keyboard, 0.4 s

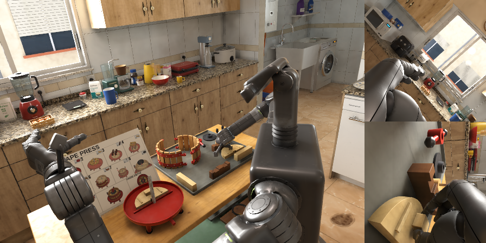R 194 763 1283, 54 74 40, -60 0 80, 10, tips 15 28 124, 15 62 125, 7 44 72, -10 40 63, -21 39 57. L -343 268 575, 1 -2 100, 99 16 0, 96, tips 15 12 123, 21 -106 124, 4 -106 125, -13 -107 122, -28 -104 102. Base. Camera 1622, -4 41 91, 100 10 0

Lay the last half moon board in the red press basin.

R> a8 r30 q2 x10 middle 0 0 -4 ring 0 0 -4 little 0 1 -2
